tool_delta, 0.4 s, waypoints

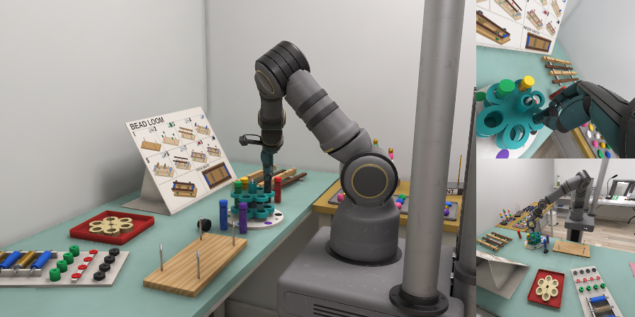R 82 370 1321, 0 100 0, 9 0 100, 17, tips 12 24 104, 18 54 105, 3 53 106. Base. Camera 501, 0 23 97, 100 1 0

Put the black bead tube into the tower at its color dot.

R500500520500500500485t501513497i499492498m500495498 B500500500
